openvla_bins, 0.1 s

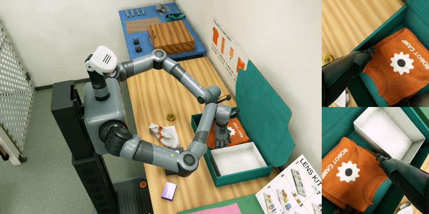R 320 146 1479, -12 10 99, 17 98 -8, 26, tips 58 103 74, 33 140 100, 6 153 101, -22 144 97. L 306 110 1517, 16 99 3, 15 1 -99, 25, tips 58 -104 74, 33 -140 100, 6 -150 105, -22 -144 97. Base. Camera 1214, -6 -72 -69

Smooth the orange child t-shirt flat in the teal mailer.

128 128 127 127 128 128 70 128 128 128 128 128 128 128 128 128 128 128 128 128 128 127 128 128 128 66 128 128 128 128 128 128 128 127 127 128 128 128 128 128 128
